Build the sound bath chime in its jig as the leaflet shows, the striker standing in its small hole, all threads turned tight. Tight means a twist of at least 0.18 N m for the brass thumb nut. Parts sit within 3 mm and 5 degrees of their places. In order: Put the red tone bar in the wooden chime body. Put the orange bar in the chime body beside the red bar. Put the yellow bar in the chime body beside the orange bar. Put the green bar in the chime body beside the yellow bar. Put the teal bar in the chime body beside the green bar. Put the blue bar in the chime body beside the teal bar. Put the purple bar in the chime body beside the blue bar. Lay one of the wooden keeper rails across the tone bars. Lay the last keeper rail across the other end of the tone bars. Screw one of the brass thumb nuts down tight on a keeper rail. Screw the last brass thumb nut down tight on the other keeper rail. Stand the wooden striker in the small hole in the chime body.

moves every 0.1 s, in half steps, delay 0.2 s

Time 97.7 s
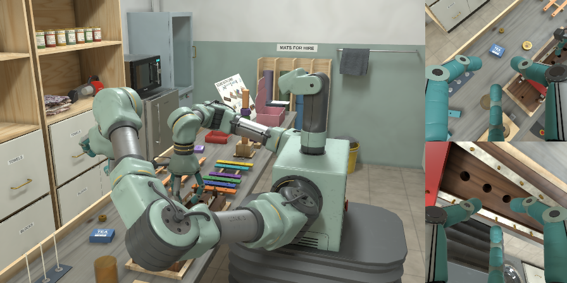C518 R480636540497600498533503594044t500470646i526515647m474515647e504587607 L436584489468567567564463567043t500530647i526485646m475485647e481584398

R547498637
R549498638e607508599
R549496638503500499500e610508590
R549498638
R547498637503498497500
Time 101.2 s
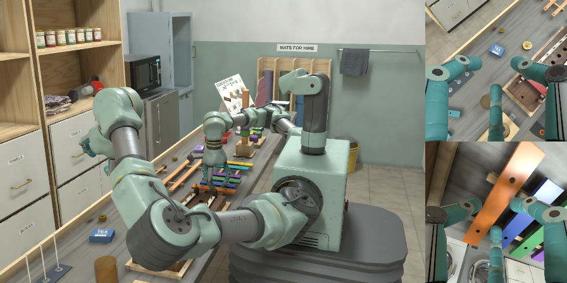C518 R503657612501600500532500595044t500470646i526515647m474515647e561601651 L436584489468567567564463568043t500530647i526485646m475485647e481585398

hold
Rm498501500
Rt500504500i498498500m502498500
Rt500505500i497498501m503498501
Rm502498501
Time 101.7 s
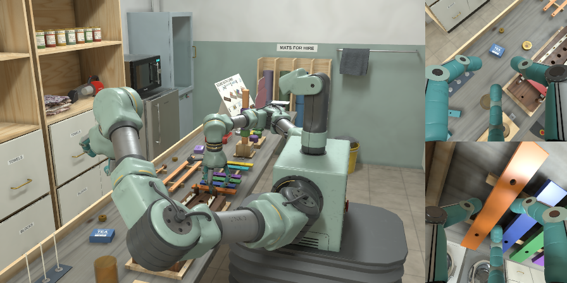C518 R503659612500600500532500595042t500470646i525515646m476514646e561602651 L436584489468567567564463568043t500530647i526485646m475485647e481585398

Rt500499500i497498501m498500501
Rt500503499i497497499m502497499
Rt500507498i494495497m506495497
hold
Ri496496498
Ri498496499m502496499
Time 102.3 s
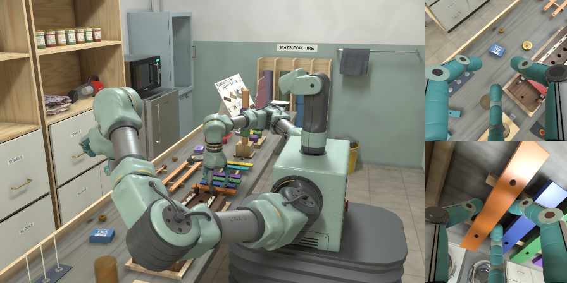C518 R503660612501600500532500595035t500472647i521513647m479513646e561602651 L436584489468567567564463568043t500530647i526485646m475485647e481585398

hold
Ri497497498m503496499
hold
hold
R500480500
R501458498
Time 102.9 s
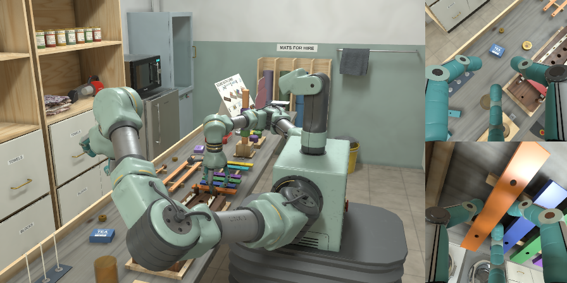C518 R503660612500600500532500595033t500473647i519513645m481513646e561602651 L436584489468567567564463568043t500530647i526485646m475485647e481584398

R499428496i499496499
R498406487
R492390469
R484390448t500508498i496496499m504495498
R474416417t500509497i496495498m505495497
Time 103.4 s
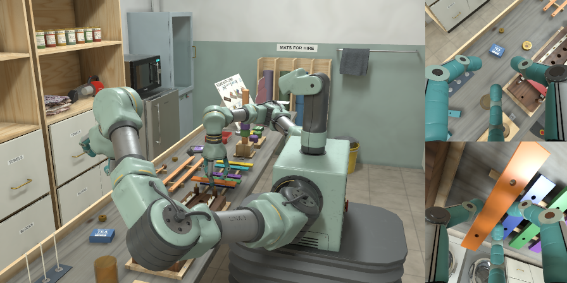C518 R502651612500600500532500595032t500473647i519513645m482513646e561598650 L436584489468567567564463568043t500530647i526485646m475485647e481585398

R466448391
R460476373t500508497i496495498
R458490366
R459496365
R459498363
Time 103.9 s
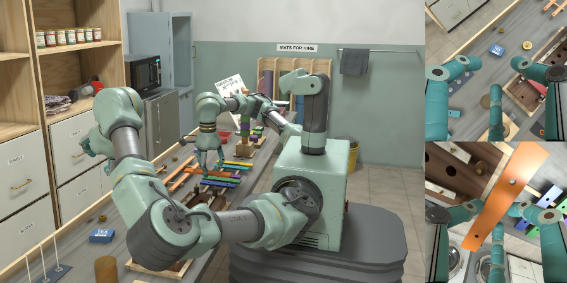C518 R496636593501600501532499595031t500473647i518513645m483513645e546589644 L436584489468567567564463568043t500530647i526485646m475485647e481584398

R459498363
R459498363
R459498365
R459498365
R459498365i497495498m502495499
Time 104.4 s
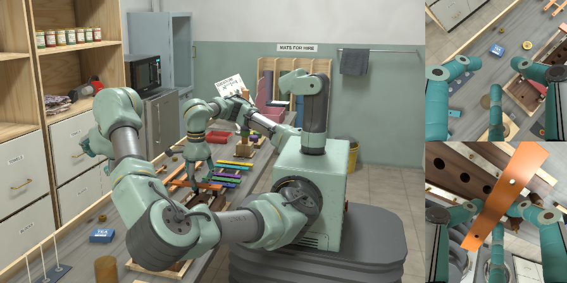C518 R488636568501600501532499595030t500473647i517513645m483513645e522587628 L436584489468567567564463568043t500530647i526485646m475485647e481584398

R461498365
R460498367e424504378
R462502372
R467516389
R474532410
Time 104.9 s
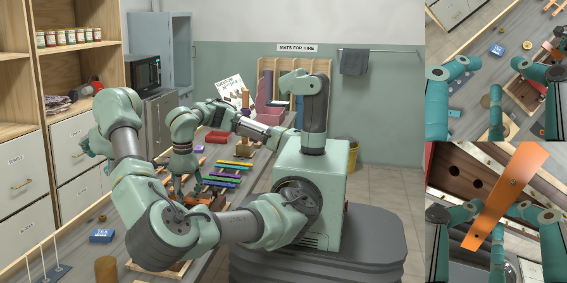C518 R479636541501600501532499595031t500473647i517513645m483513645e504586606 L436584489468567567564463568043t500530647i526485646m475485647e481584398

R483544441
R491544465
R497530484
hold
hold
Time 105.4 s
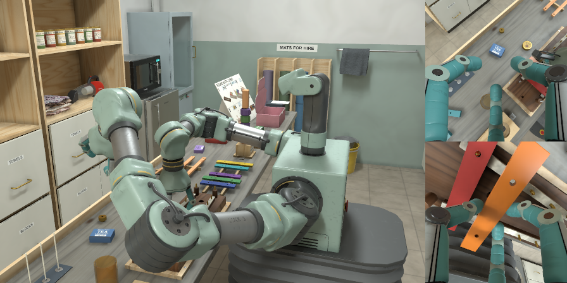C518 R473643523501600501532499595031t500473647i517513645m483513645e495590590 L436584489468567567564463568043t500530647i526485646m475485647e481584398

Ri498495499m502494498
hold
Ri497495498m503495498
hold
R503498503
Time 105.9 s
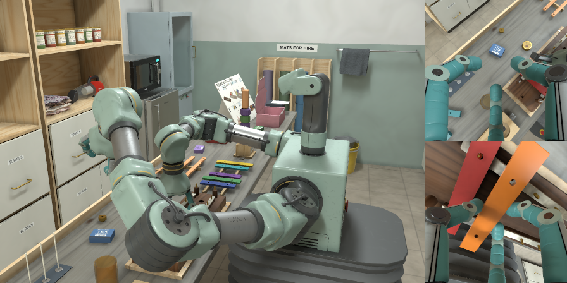C518 R473645523500600500532500595031t500473647i517513645m483512645e495592589 L436584489468567567564463567043t500530647i526485646m475485647e481584398

hold
R503498503
R503496503
hold
hold
hold
